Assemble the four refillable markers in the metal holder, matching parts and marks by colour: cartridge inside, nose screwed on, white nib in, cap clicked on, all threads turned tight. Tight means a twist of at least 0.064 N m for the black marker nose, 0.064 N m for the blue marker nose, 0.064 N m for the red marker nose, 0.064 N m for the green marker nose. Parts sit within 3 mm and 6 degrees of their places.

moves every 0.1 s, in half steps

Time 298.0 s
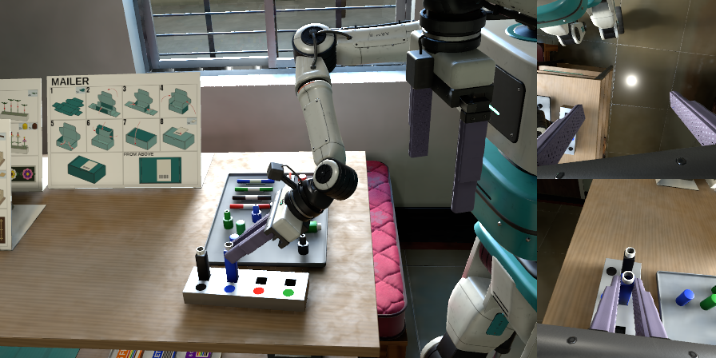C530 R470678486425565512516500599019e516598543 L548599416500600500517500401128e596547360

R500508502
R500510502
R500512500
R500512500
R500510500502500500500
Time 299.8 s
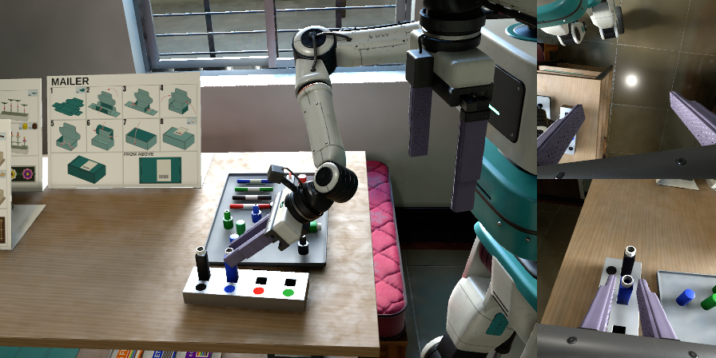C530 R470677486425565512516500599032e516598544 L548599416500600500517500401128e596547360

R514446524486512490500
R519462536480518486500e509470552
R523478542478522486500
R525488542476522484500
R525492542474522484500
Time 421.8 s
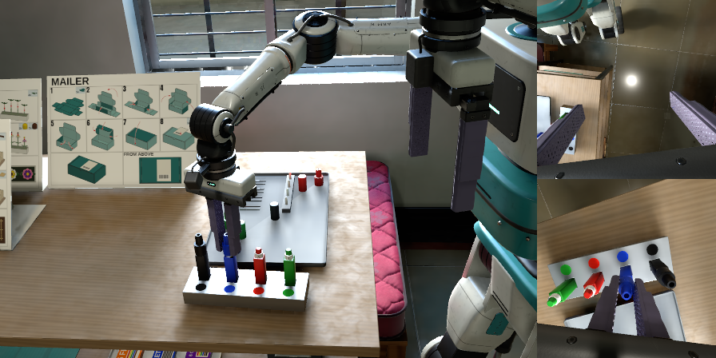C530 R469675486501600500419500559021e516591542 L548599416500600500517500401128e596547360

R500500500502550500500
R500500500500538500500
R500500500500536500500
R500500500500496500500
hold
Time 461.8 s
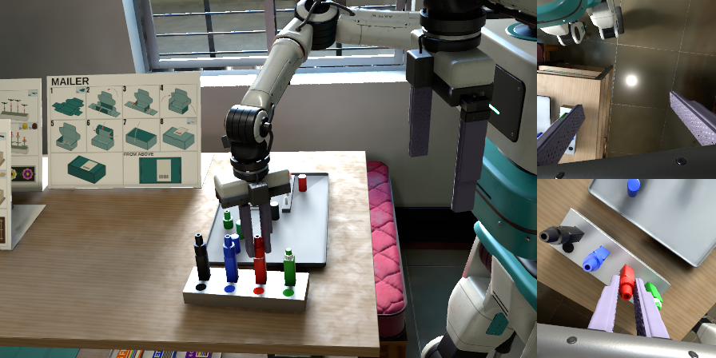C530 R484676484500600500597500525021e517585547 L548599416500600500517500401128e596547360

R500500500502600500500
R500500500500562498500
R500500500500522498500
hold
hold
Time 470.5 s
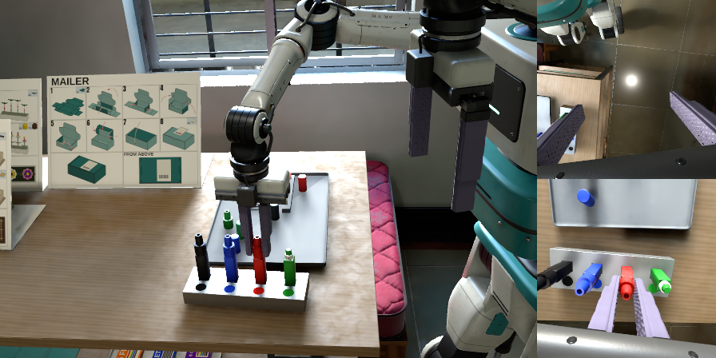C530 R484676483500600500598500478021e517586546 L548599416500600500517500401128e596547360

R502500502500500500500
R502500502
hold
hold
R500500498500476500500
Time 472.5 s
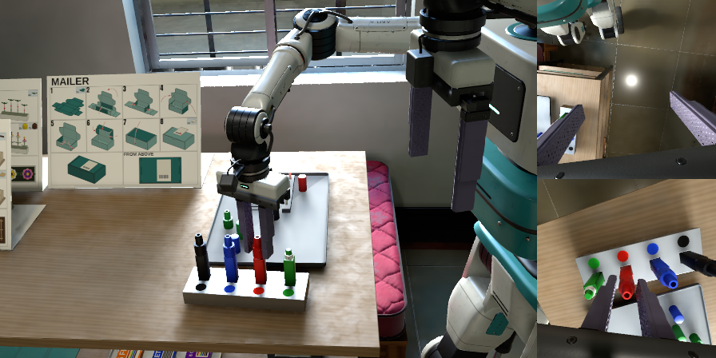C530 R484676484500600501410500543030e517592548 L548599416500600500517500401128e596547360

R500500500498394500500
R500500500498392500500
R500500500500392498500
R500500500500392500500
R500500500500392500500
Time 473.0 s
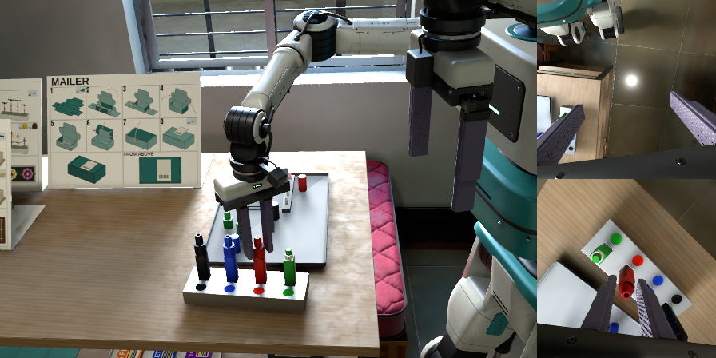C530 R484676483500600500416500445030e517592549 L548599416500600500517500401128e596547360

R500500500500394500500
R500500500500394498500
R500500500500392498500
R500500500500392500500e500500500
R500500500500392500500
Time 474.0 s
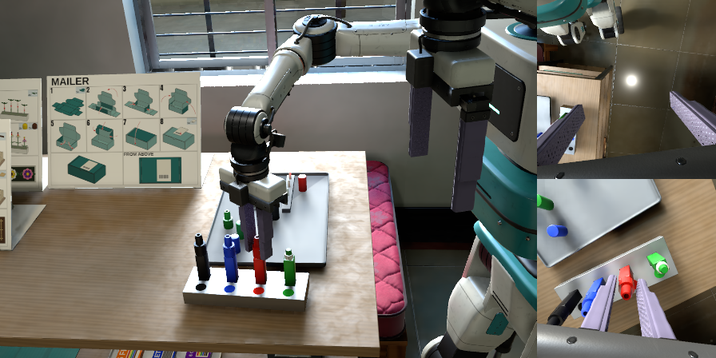C530 R484676484500600500573500432030e517595549 L548599416500600500517500401128e596547360

hold
R500500500500502500470
hold
R500500500500500500500
hold
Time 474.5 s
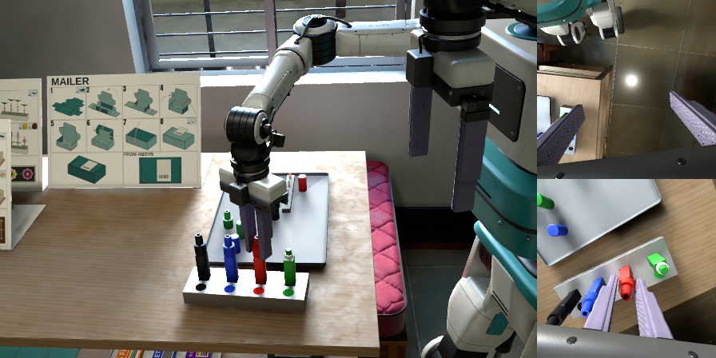C530 R484676484500600500574500432022e517595549 L548599416500600500517500401128e596547360

hold
hold
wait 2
R500500500500544500504
R500500500500590500500e500492498
R500500500500604500500
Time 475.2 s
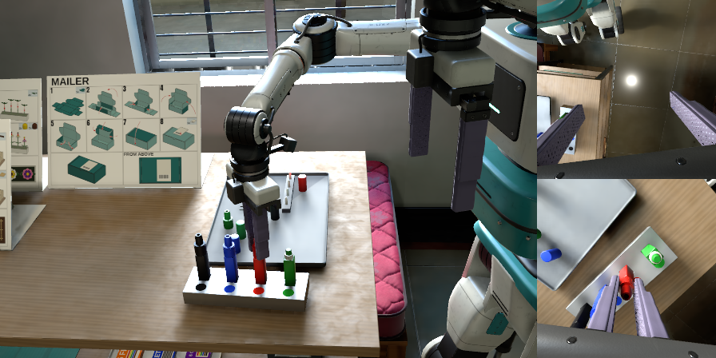C530 R484676483500600500538500408021e517594549 L548599416500600500517500401128e596547360

R500500500500604500500
R500500500502606500500
R500500502502606500500
R500500502500606502500
R500500502500600502500e500492500
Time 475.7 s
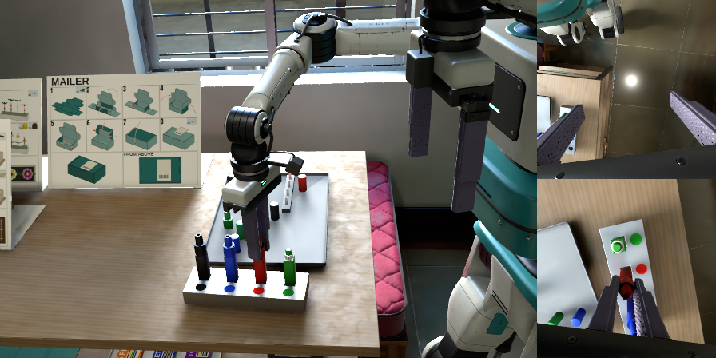C530 R484676483500600500443500418021e517594549 L548599416500600500517500401128e596546360

R500500502502576500500
R500500502502550500500
R500500500500500500500
hold
hold
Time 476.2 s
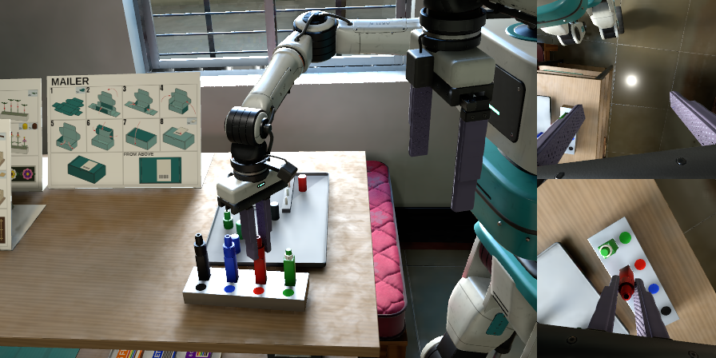C530 R484676483500600500427500432021e517593549 L548599416500600500517500401128e596547360

hold
hold
R500500500500506500500
R500500500500544500500
R500500500500584500500
R500500500500600500500
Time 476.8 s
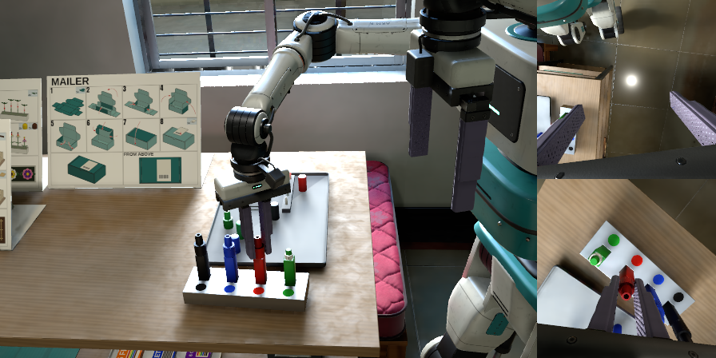C530 R484676483500600500405500469021e517593549 L548599416500600500517500401128e596547360

R500500500500604498500
R500500500500604498500
R502500500502604500500e500490496
R502500500502604500500
R502500500500604498500
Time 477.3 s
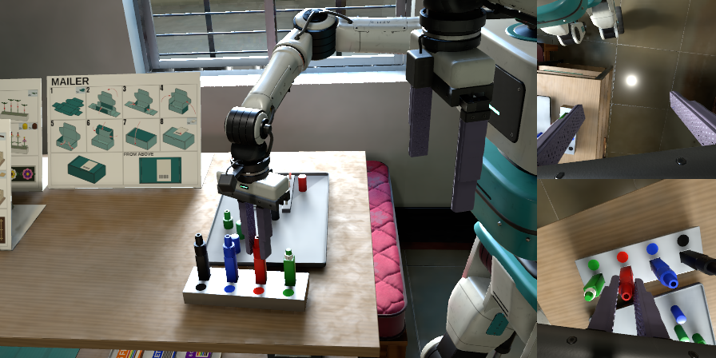C530 R484676483500600500422500563021e517591549 L548599416500600500517500401128e596547360

R500500500500604498500
R502500500500604498500
R502500500500604498500e500492498
R502500500500604498500
R500500498500604500500
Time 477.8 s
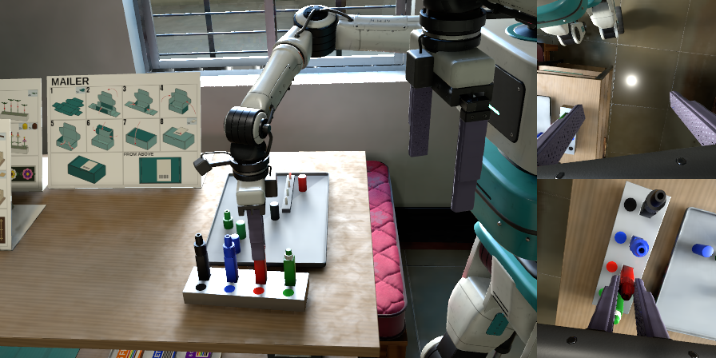C530 R484677483500600499510501599021e517590549 L548599416500600500517500401128e596547360

R500500498500598500500
R502500500500574498500
R502500500500548498500
R502500500500536498500
R500500500500492500500
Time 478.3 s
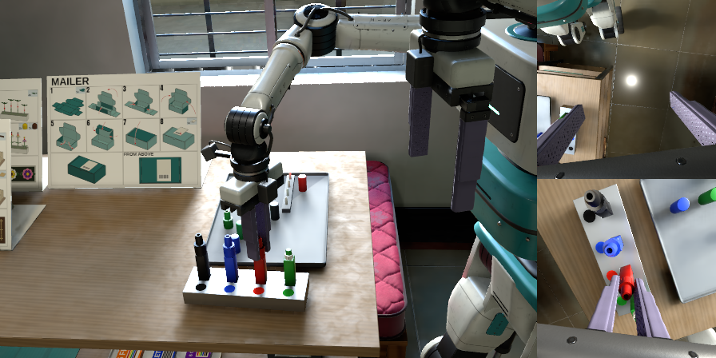C530 R484677483500600499558500581022e517589548 L548599416500600500517500401128e596547360

hold
hold
hold
hold
R500500500500542500500
R500500500500584500500
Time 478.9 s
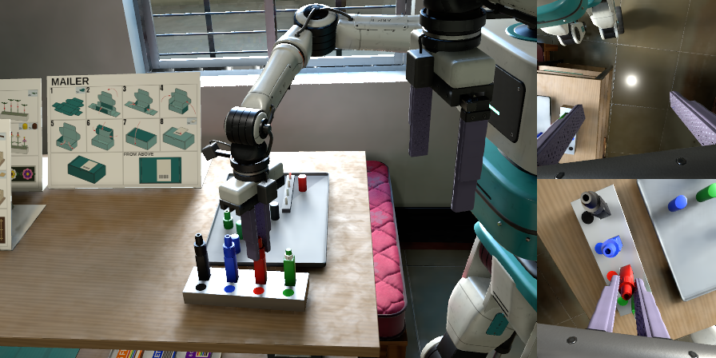C530 R484677483500600499569501573022e517589548 L548599416500600500517500401128e596547360

R500500500500600500500
R500500500500594500513
R500500500500558500500
R500500500500522498500
hold
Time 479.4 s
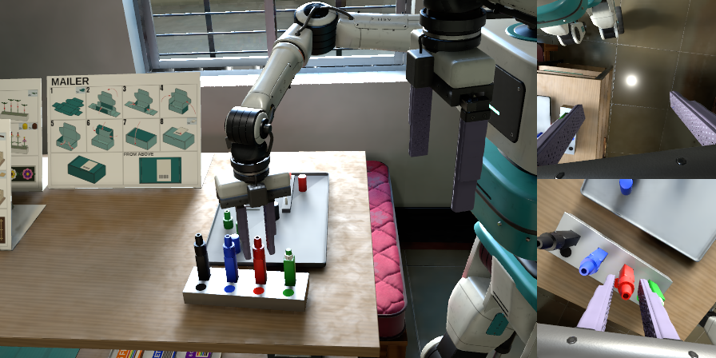C530 R484677483500600499596500526035e517588548 L548599416500600500517500401128e596547360

hold
hold
R498468502
R496438508500496500500
R489446534500484500500
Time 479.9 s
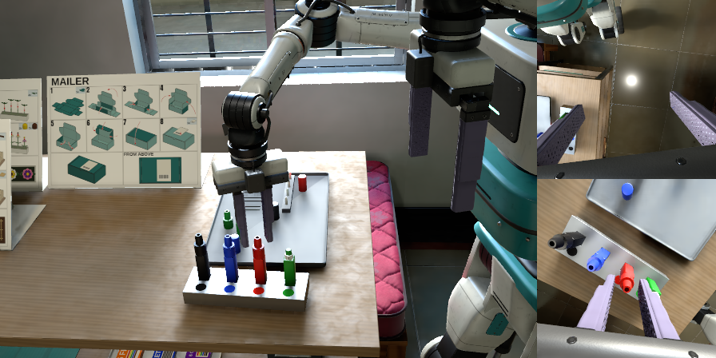C530 R483668485500600499596500529035e517585550 L548599416500600500517500401128e596547360

R481472560502470500500
R473490574502462500500
R473500576500462500500e513500548
R473506576500462500500e513502544
R473508576500462500500
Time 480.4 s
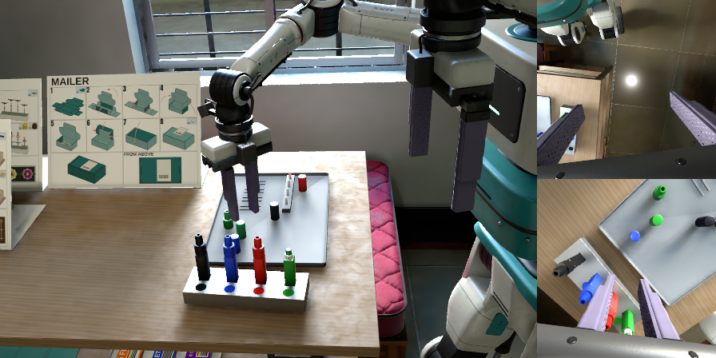C530 R476667505500600499580500560035e521584562 L548599416500600500517500401128e596547360

R475512576500462500500
R475516574502462500500
R473518574502462502500
R473522574500462502500
R473528576500462500500
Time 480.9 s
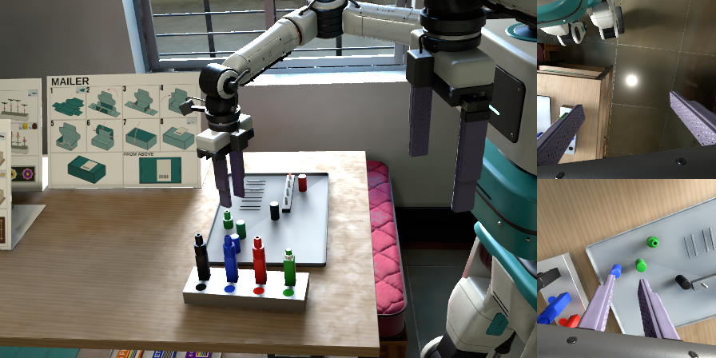C530 R468672526500600499553500585035e525588572 L548599416500600500517500401128e596547360

R475532574500464500500
R477538566502468500500
R479542556502472502500
R485548540500478502500
R492546524500486500500
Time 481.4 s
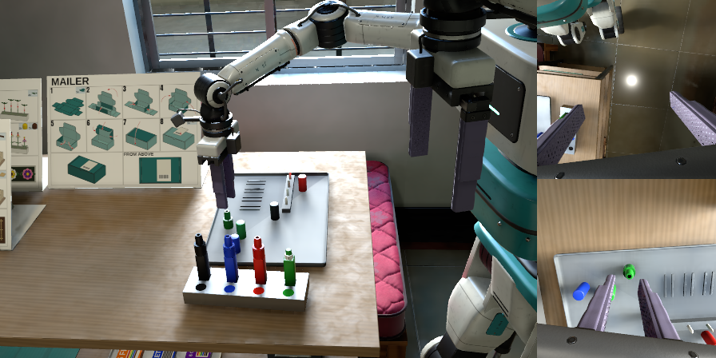C530 R463684541500600500529500596035e526595576 L548599416500600500517500401128e596547360

R496528510
hold
hold
hold
R500522500
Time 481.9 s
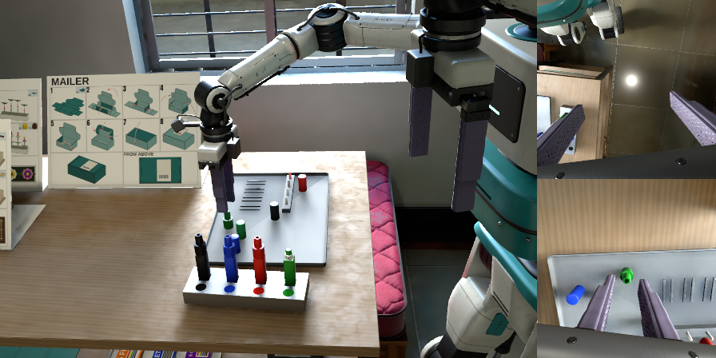C530 R463686541500600500528500596035e526597576 L548599416500600500517500401128e596547360

R500544500
R500548500
R500542500500500502500
R500532500
R500522500
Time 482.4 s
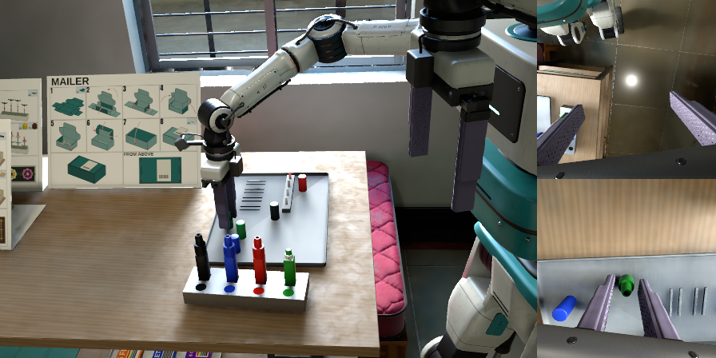C530 R463697542500600500528500596035e525602574 L548599416500600500517500401128e596547360

R500510500
hold
hold
R500500500500500500465
hold
hold
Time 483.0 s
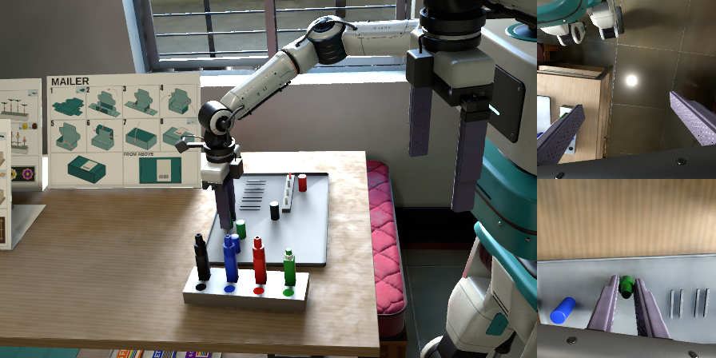C530 R463698541500600500528500596021e525603574 L548599416500600500517500401128e596547360

hold
hold
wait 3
R500470498500498500500e500478504
R504440492500496500500
R514426476500486500500
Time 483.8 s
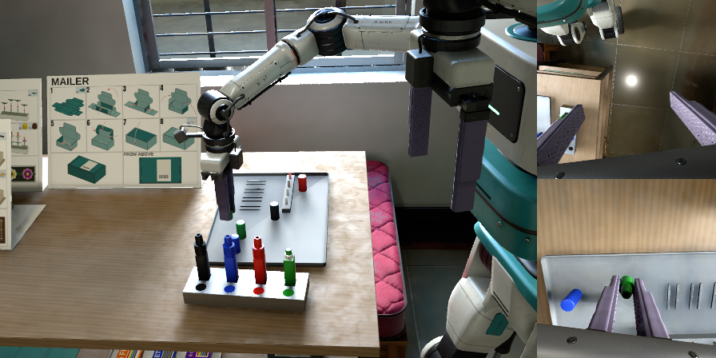C530 R464690540499600500525500597021e526599575 L548599416500600500517500401128e596547360

R523430460500476498500
R529442450500470498500
R533454445500466498500
R533462445500464500500
R531468442500464500500
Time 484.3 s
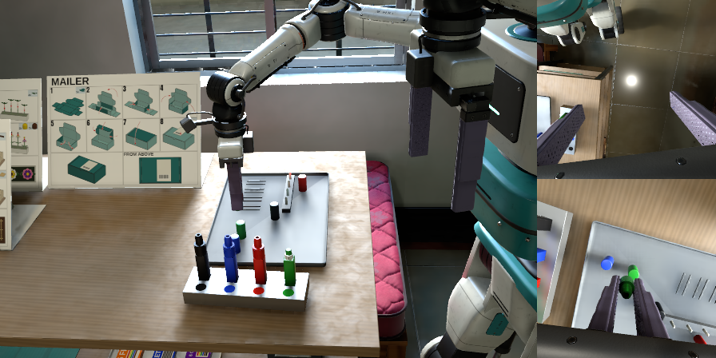C530 R472676526499600500494500600021e526591576 L548599416500600500517500401128e596547360

R533472443500466498500
R533476443500466498500
R533478443498464500500
R533482445500464500500e490484478
R533484445500466498500
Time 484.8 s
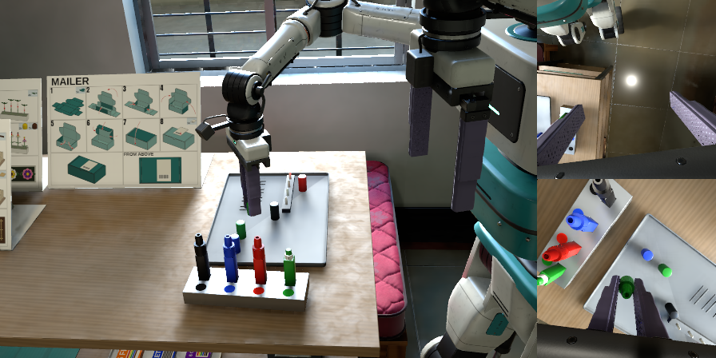C530 R481670510499600500461499592021e524587571 L548599416500600500517500401128e596547360

R533484443500466498500
R533486443498464500500
R533488443498464500500
R533492443500466498500
R531494442500466498500
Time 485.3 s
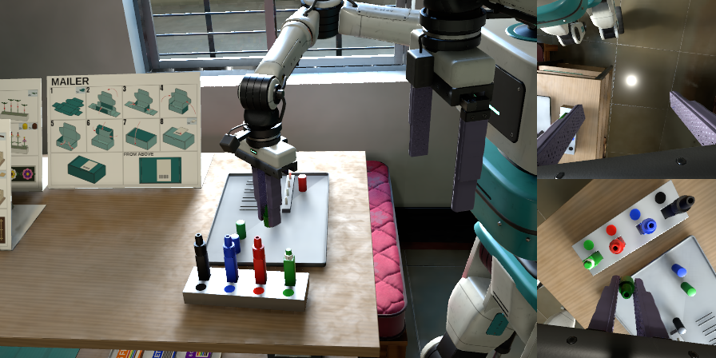C530 R490666494500600500433500574021e521585563 L548599416500600500517500401128e596547360

R533496443498466500500
R533500445498466500500
R529510452500468500500
R523516460500474500500
R512510476
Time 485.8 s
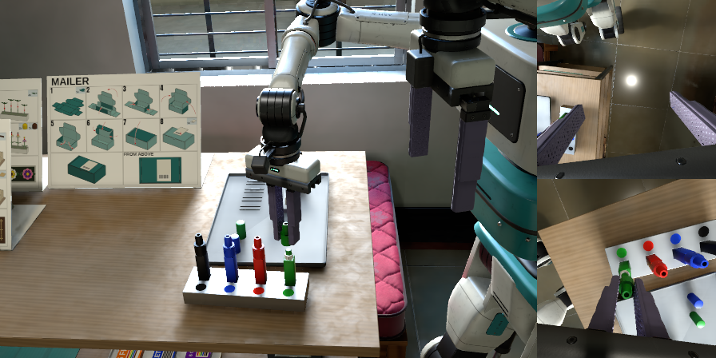C530 R498668481500600500415500552021e518587553 L548599416500600500517500401128e596547360

R504502492498496500500
R500500500
hold
R500502500
R500510502502500500500
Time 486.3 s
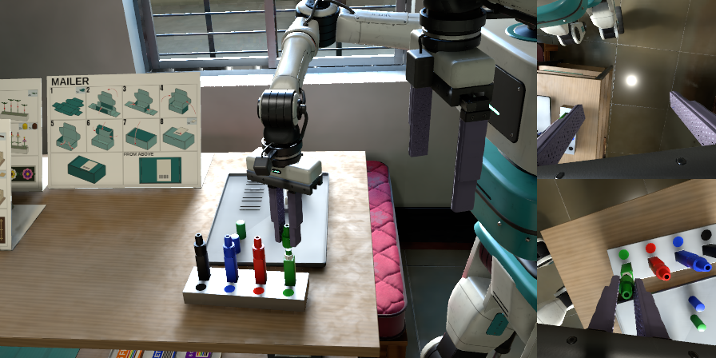C530 R498669481500600499414500552021e518587553 L548599416500600500517500401128e596547360

R498518502504500500500
R498522500
R500522500
R500520500e500502500
R500516500
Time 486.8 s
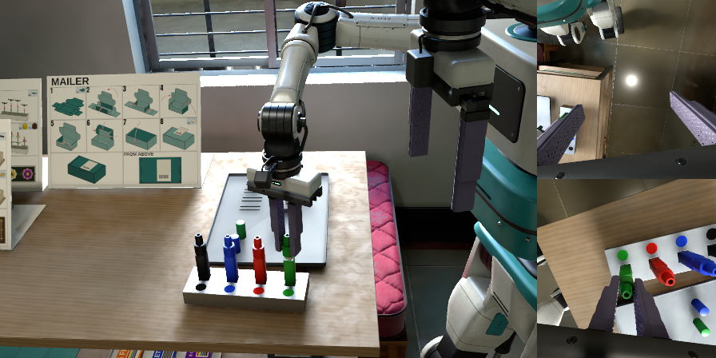C530 R498674481500600501414500552021e517589551 L548599416500600500517500401128e596547360

hold
hold
R500504500500546500500
R500504500500594502500
R500504502500608502500
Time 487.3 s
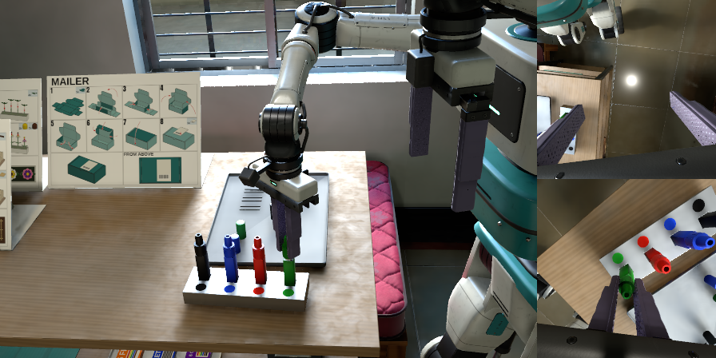C530 R498675481499600501445499584021e517589551 L548599416500600500517500401128e596547360

R498504502500610500500
R498504502500610500500e500492496
R500504500500610502500
R500504500500610502500
R498504500500610500500
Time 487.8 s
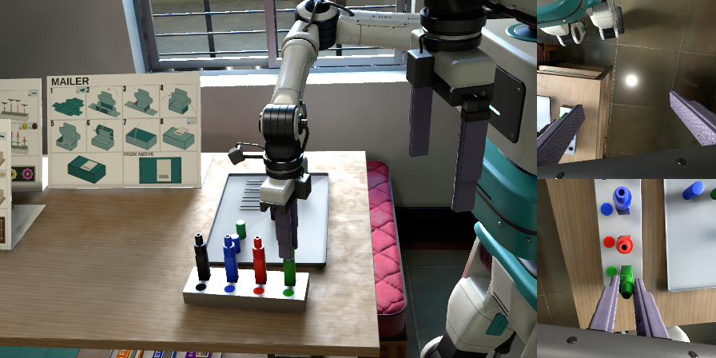C530 R498675481500600500544500590021e517587551 L548599416500600500517500401128e596547360

R498504502500610500500
R500504502500610502500
R500504502500612502500e500488494
R498504500500604500500
R498504500502564500500
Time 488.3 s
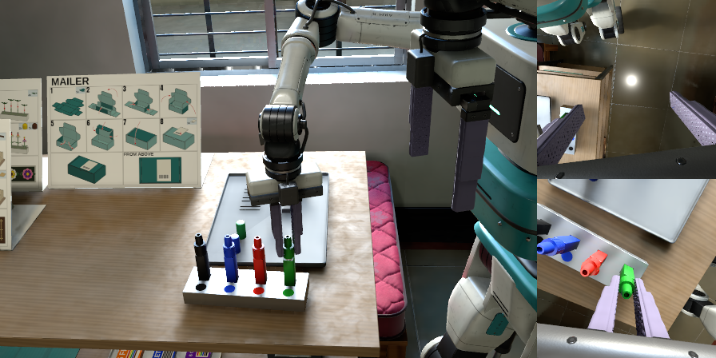C530 R498675481500600500599500514021e518585550 L548599416500600500517500401128e596547360

R498504502502522500500
hold
hold
R500500500500500500500
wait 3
R500500500500500500510
R500500500500500500509
hold
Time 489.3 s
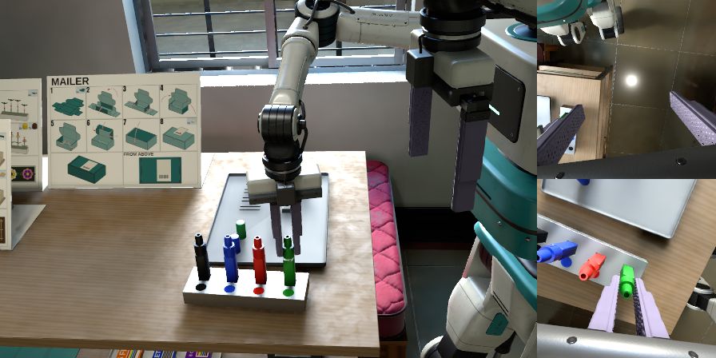C530 R498675481500600501600500510021e518585550 L548599416500600500517500401128e596547360

hold
hold
hold
R500500500500498500500
R500502500500464500500
R500502502500420500500
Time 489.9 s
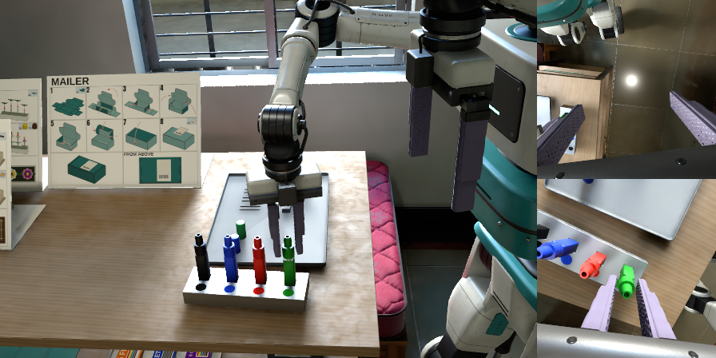C530 R498675481500600501598500521030e517586550 L548599416500600500517500401128e596547360

R500502502500398500500
R500502500500394500500
R500500500500392500500
R498500500500392500500
R500500500500392500500e500500500
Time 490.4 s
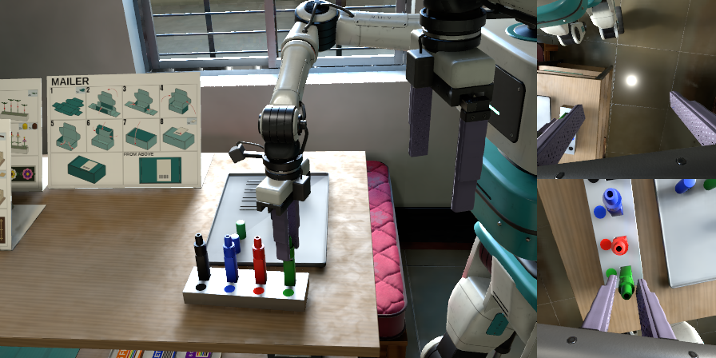C530 R498675481500600500535500594030e517588551 L548599416500600500517500401128e596547360

R500500500500392500500
R500500500500392500500
R500500500500394498500
R500500500500394500500
R500500500500392500500
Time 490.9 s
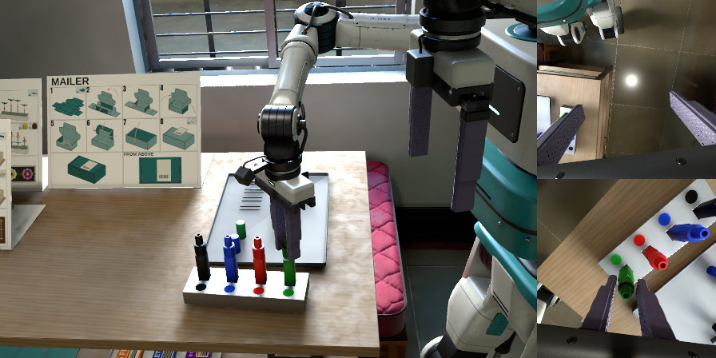C530 R498675481500600500438500578030e517589551 L548599416500600500517500401128e596547360

R500500500502392500500
R500500500500392500500e500498500
R502500500500392498500
R500500500500392498500
R500502498500392498500
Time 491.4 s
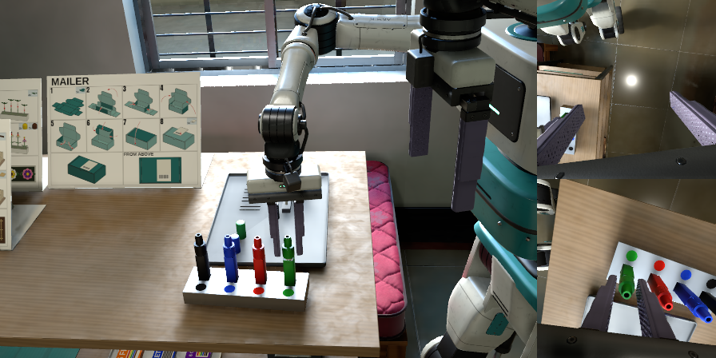C530 R498675481500600501401500486030e517590551 L548599416500600500517500401128e596547360

R500500500500394500500
R500500500500394500500
R500500500500392500500
R500500500502392500500e500496498
R500500502502392500500
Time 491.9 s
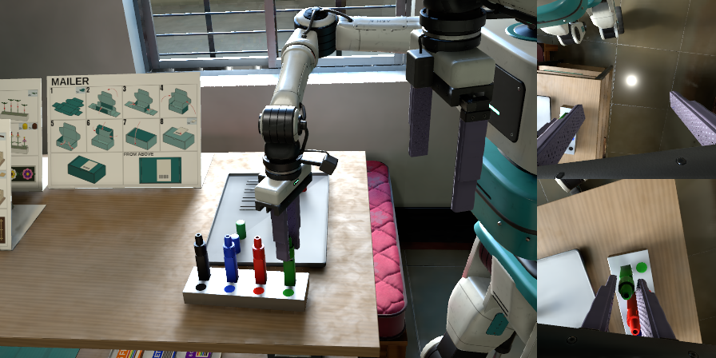C530 R498675481499600501460500408030e517591552 L548599416500600500517500401128e596547360

R500500500500392498500
R500500500500394498500
R500500500500394500500
R500500500500392500500
R500500500502392500500
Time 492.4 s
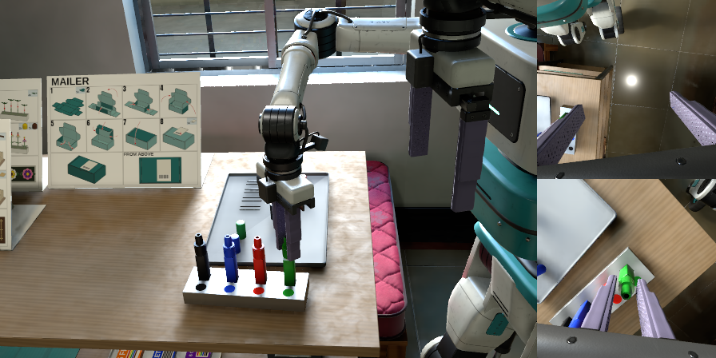C530 R498675481500600500558501419030e517592552 L548599416500600500517500401128e596547360

R500500500502396500500e500494498
R500500500500430498500
R500500500500472498500
hold
R500500500500500502470
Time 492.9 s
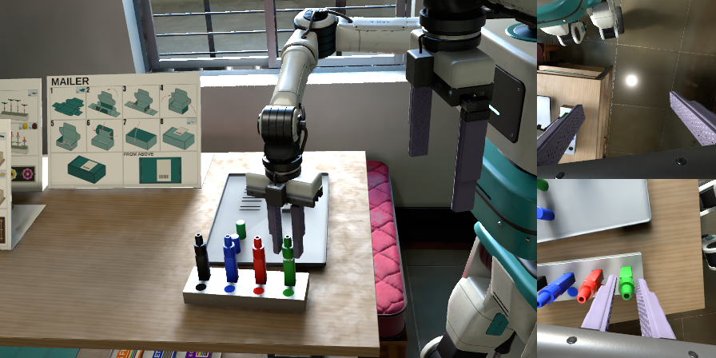C530 R498675481500600501591500459030e517592552 L548599416500600500517500401128e596547360

hold
hold
hold
hold
hold
R500500500500546500500
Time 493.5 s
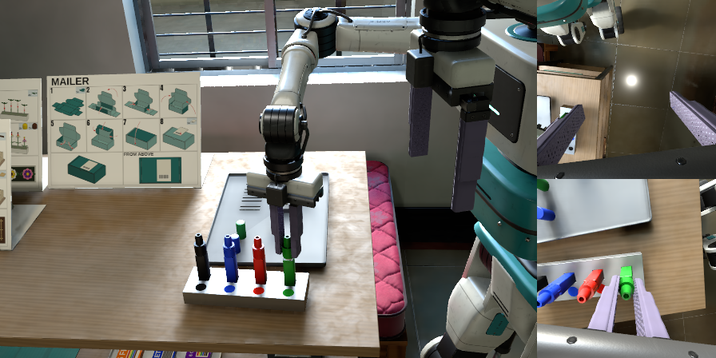C530 R498675481499600501591501459021e517592552 L548599416500600500517500401128e596547360

R500500500500594500500
R498500500500608500500
R498500500500608500500
R498500500500608502500e500492498
R500500500500610502500
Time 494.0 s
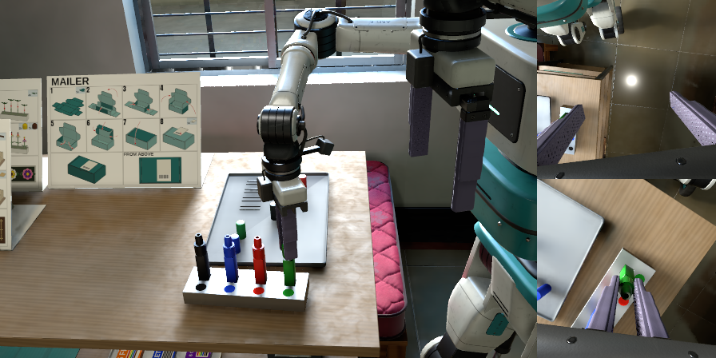C530 R498675481500600501517501402021e517592551 L548599416500600500517500401128e596547360

R498500500500610502500
R498500500500608502500
R498500500500608502500
R498500500500610502500
R498500502500610502500e500490498
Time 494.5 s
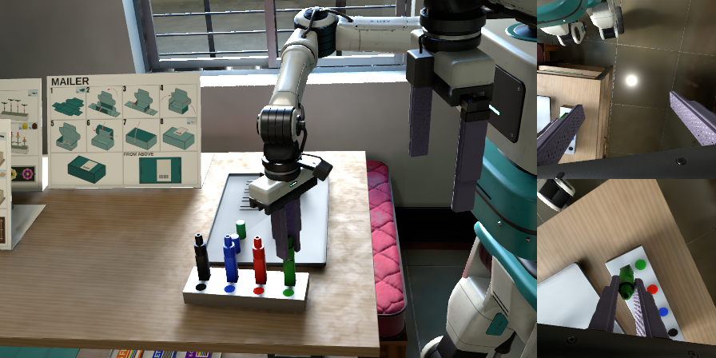C530 R498675481501600500424501436021e517592552 L548599416500600500517500401128e596547360

R498500502502610502500
R498500502502608502500
R500500502502608502500
R500500502502610502500
R500500502502610502500
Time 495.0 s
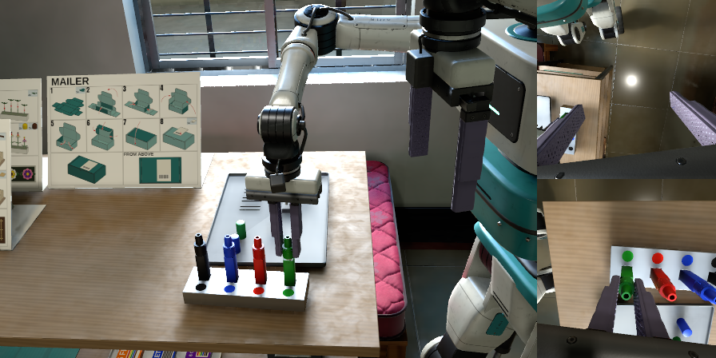C530 R498675481500600500406500534021e517590552 L548599416500600500517500401128e596547360

R500500502502608502500
R500500502502608502500e500490496
R500500502502610500500
R500500502502610500500
R500500502502608500500
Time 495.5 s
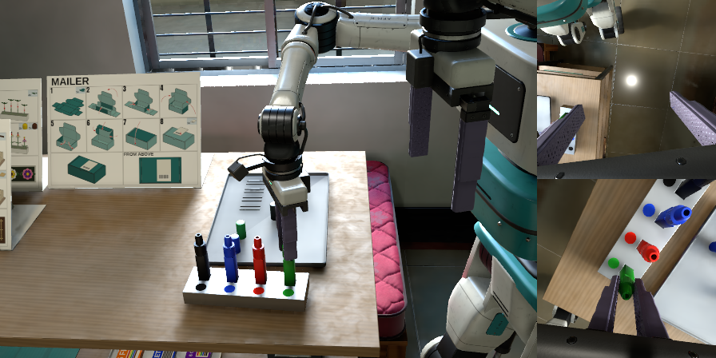C530 R498675481500600500482500598021e517589551 L548599416500600500517500401128e596547360

R500500502502608500500e500488494
R500500500502610500500
R500500500502610500500
R500500500502608500500
R500500502502608500500
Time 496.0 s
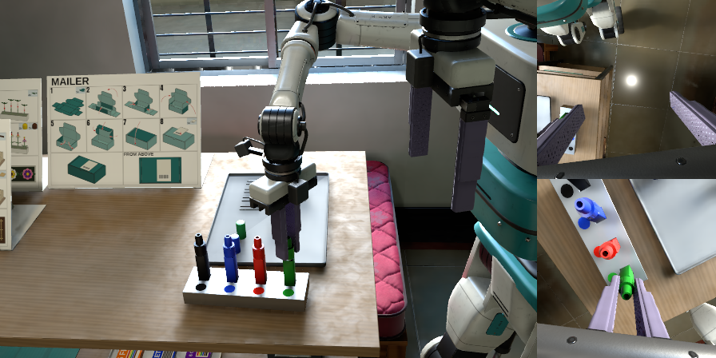C530 R498676481500600500576500566021e517587550 L548599416500600500517500401128e596547360

R500500502500610502500
R500500502500602502500
R500500500500562500500
R500500500502522500500
hold
